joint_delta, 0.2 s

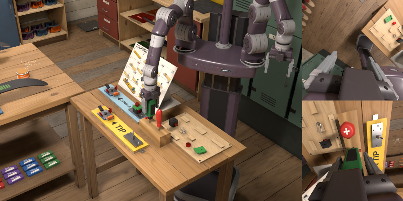R joints 11 15 67 75 0 24 -71, 393 -255 155, -1 0 -100, 86 -51 -1, 66. L joints 37 -4 -4 136 0 52 -37, 249 334 429, 0 0 -100, 0 -100 0, 94. Torso joints 899. Base. Camera 2002 431 1346, -77 -33 -55, -39 92 0

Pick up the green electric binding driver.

R499502502499500494501500
